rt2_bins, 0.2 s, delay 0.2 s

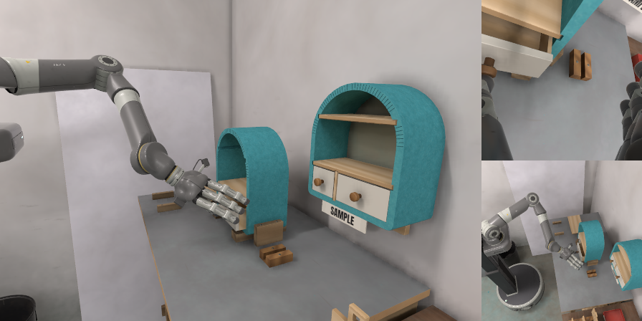R 668 -253 131, 70 -36 -61, -11 -91 40, 152, tips 0 -102 170, 30 100 172, 0 100 173, -30 100 173. Base. Camera 287 -927 466, 53 82 -22, 84 -54 1

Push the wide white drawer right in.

0 137 127 128 128 128 128 0 128 128 128 128 128 128 128 128 128 128 128 128 128 128 128
